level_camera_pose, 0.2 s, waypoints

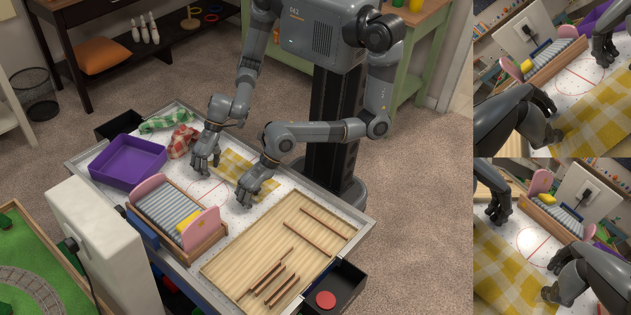R -132 1051 1052, 5 100 -4, -62 0 -79, 32, tips 17 22 123, 26 71 125, 6 71 124, -15 72 121. L -1 1052 923, -4 100 3, 78 1 63, 33, tips 17 -22 124, 26 -71 124, 6 -71 125, -15 -71 121. Base. Camera 1070, -3 69 72, 100 4 0
R467763513505600496438500421032t500500500i500500500m500500500r500500500 L500763481496600503578501563033t500500500i500500500m500500500r500500500 B500500500

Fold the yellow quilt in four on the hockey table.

R467763513505600496438500421033t500499500 L500764481496600503578501563033r500499500
